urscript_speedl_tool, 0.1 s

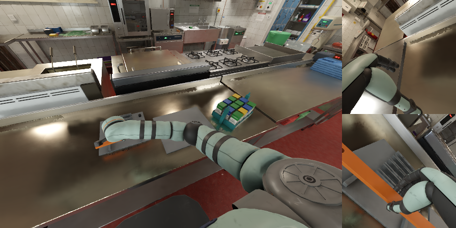R -231 501 332, 0 100 0, -37 0 93, 19, tips 11 23 106, 18 54 105, 3 55 103. L -611 233 89, 0 100 0, 88 0 -47, 81, tips 13 10 103, 18 -89 104, 3 -90 105. Base. Head -22 41. Camera 568, 2 71 71, 100 -3 0

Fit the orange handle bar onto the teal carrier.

speedl(in_tool([-0.005, 0.000, -0.242, 0.00, 0.00, 0.00]), a=5) # right
rq_move(241) # right
set_thumb([0.000, 0.000, 0.000]) # right
set_index([0.000, 0.000, 0.000]) # right
set_middle([0.000, 0.000, 0.000]) # right
speedl(in_tool([0.000, 0.000, 0.000, 0.00, 0.00, 0.00]), a=5) # left
rq_move(0) # left
set_thumb([0.000, 0.000, 0.000]) # left
set_index([0.000, 0.000, 0.000]) # left
set_middle([0.000, 0.000, 0.000]) # left
set_base([0.000, 0.000, 0.00])
set_head([0.00, 0.00])
